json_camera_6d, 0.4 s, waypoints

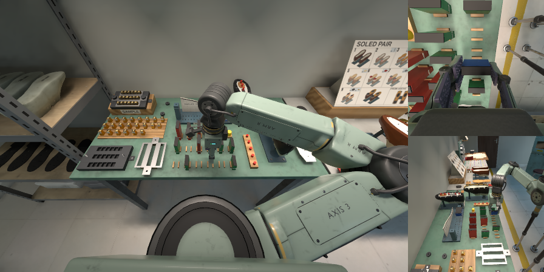R 27 67 529, 0 63 77, 1 77 -63, 49. Base. Head 1 50. Camera 544, 0 -64 -77
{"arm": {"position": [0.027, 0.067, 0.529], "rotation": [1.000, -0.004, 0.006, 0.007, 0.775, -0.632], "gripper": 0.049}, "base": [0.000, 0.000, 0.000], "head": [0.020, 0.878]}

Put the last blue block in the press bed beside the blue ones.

{"arm": {"position": [0.033, -0.026, 0.541], "rotation": [1.000, -0.004, 0.006, 0.007, 0.771, -0.636], "gripper": 0.045}, "base": [0.000, 0.000, 0.000], "head": [0.021, 0.878]}
